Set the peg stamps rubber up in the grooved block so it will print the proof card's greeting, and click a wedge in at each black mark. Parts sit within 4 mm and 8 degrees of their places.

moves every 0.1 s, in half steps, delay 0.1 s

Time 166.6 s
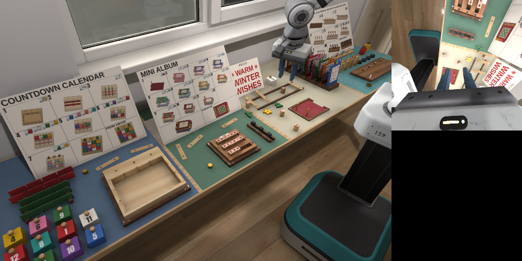C541 R584609450510599514419500559030e646493422

R557500622501476499500
R548504626501478499500
R538512631501478499500
R528520632501476499500
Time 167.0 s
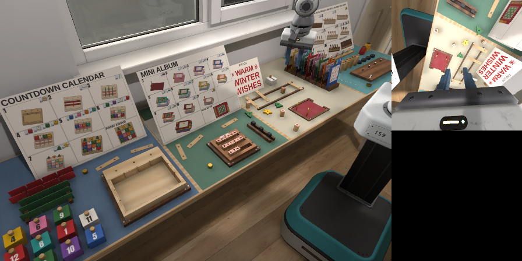C541 R596610476507599515410500544030e652492429

R518532631501476499500
R511542630501478499500
R502554627503480500500
R495562623503480500500
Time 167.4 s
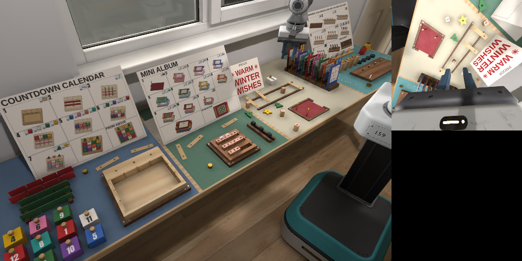C541 R599617504505599516404500528030e647497443

R489568620503480500500
R485570619503480500500
R482570616501480501500
R479570614500480500500
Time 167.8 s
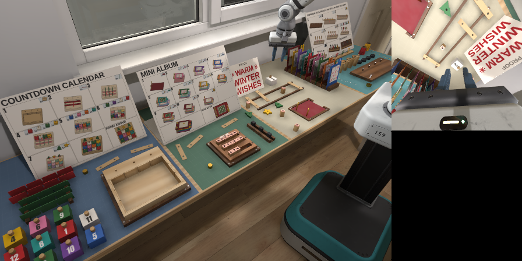C541 R597631529503599517401500514030e639509462

R478566606501482499500
R476562597503484500500
R475558590501484501500
R472556587501484501500
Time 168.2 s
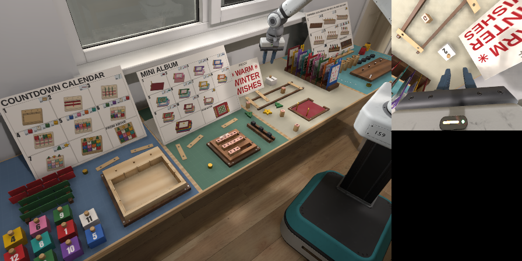C541 R593644551501599517400501501030e634527479

R472554581501486501500
R474550570501488501500
R480538550501490501500
R486526531503492500500
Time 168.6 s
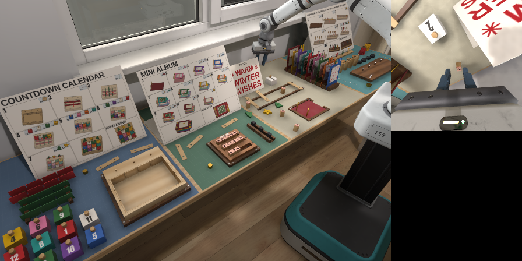C541 R587655567498599517400500491030e630546490

R493512516
hold
hold
hold
R500510500
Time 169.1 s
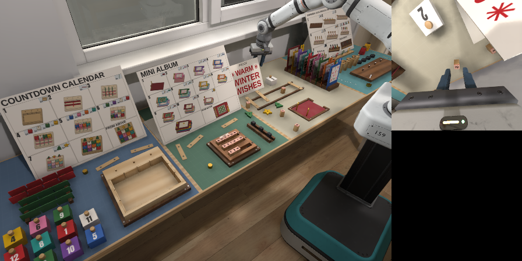C541 R586657570498598518401500488030e629551493

R500520500500502500500
R499526499
R499526499
R500522500
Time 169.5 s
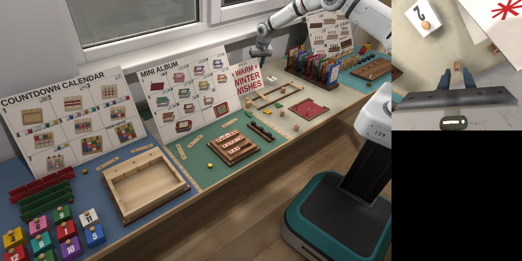C541 R586661570498598518401500489030e629554493

R500518500
R500510500
R500504500
hold
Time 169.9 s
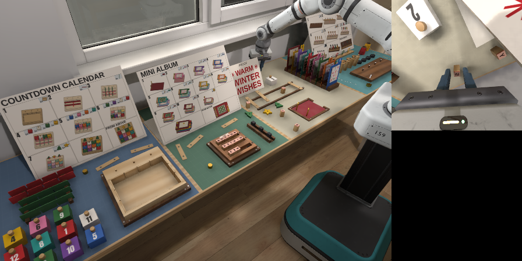C541 R586665570498598518401500489030e628556494

R500500500500500500477
hold
hold
hold
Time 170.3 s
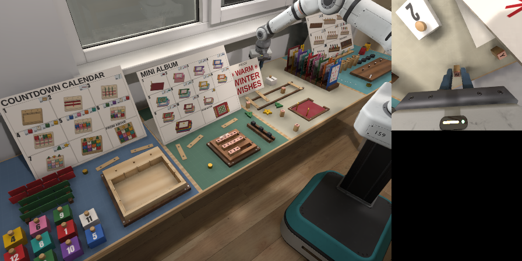C541 R586665570498598518401500489017e628556494

hold
hold
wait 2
R500484500
R500464497
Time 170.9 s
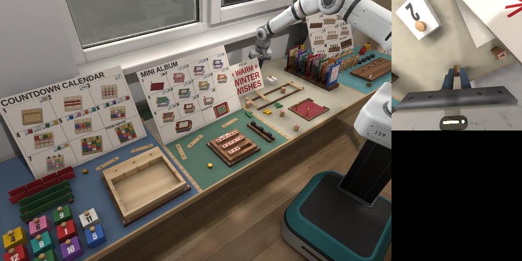C541 R586665570498598518401500489015e628556494

R503438489501496501500
R507418479503492500500
R504400467501490499500
R501396456499486499500
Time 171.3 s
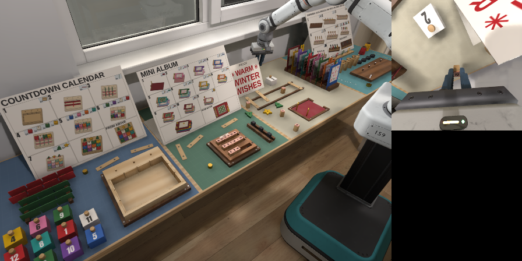C541 R586653568497598519401500486015e630546490

R499404438496478499500
R500416419496470499500
R501438407497466500500
R501458395499464499500
